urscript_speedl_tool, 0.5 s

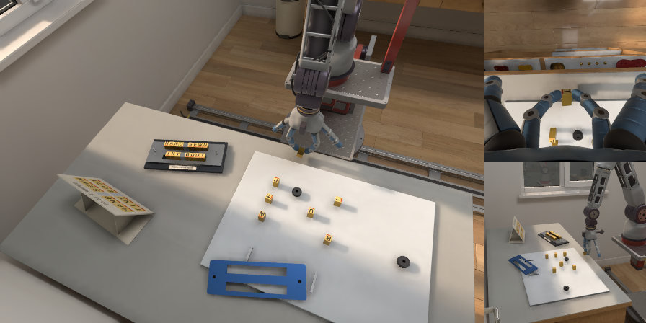R 130 719 564, 0 100 1, 92 0 -39, 126, tips 18 -98 132, 18 104 128, -18 17 149, -18 -13 147. Camera 758, -7 82 57, 100 8 0

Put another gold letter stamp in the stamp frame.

speedl(in_tool([-0.090, -0.022, -0.020, 0.00, 0.00, 0.00]), a=5)
rq_move(0)
set_thumb([0.000, 0.000, 0.000])
set_index([0.000, 0.000, 0.000])
set_middle([0.000, 0.000, 0.000])
set_ring([0.000, 0.000, 0.000])
